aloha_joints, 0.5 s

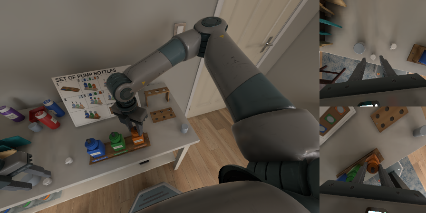R joints 105 15 -103 126 -84 75 -29, 434 -2 926, 0 -1 -100, -68 -74 0, 42. L joints 89 86 -99 139 -99 83 -104, 377 417 859, 0 0 -100, 39 -92 0, 52. Torso joints 657. Base. Camera 152 -24 1383, 64 -22 -74, -32 -95 1
[1.546, 1.505, -1.724, 2.428, -1.721, 1.444, -1.812, 0.41, 1.840, 0.265, -1.798, 2.193, -1.465, 1.309, -0.511, 0.33, 0.657, 0.000, 0.000, 0.000]

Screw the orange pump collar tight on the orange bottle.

[1.547, 1.505, -1.724, 2.428, -1.720, 1.444, -1.812, 0.41, 1.892, 0.256, -1.855, 2.198, -1.449, 1.238, 0.681, 0.29, 0.657, 0.000, 0.000, 0.000]
